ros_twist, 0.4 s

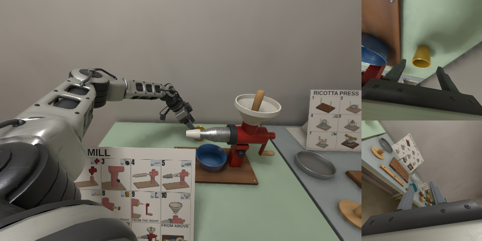R 375 -526 258, 94 33 -4, 12 -22 97, 41. L 569 394 89, 41 -41 -82, 71 71 0, 78. Base. Head 42 34. Camera 106 59 498, 62 55 -56, 67 -74 0

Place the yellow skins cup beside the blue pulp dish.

right_twist: {linear: {x: 0.000, y: 0.000, z: 0.000}, angular: {x: 0.00, y: 0.00, z: 0.00}}
right_gripper: {position: 0.041}
left_twist: {linear: {x: 0.006, y: -0.004, z: -0.007}, angular: {x: 0.00, y: 0.00, z: 0.00}}
left_gripper: {position: 0.078}
cmd_vel: {linear: {x: 0.000, y: 0.000}, angular: {z: 0.000}}
head: {pan: 0.00, tilt: 0.00}
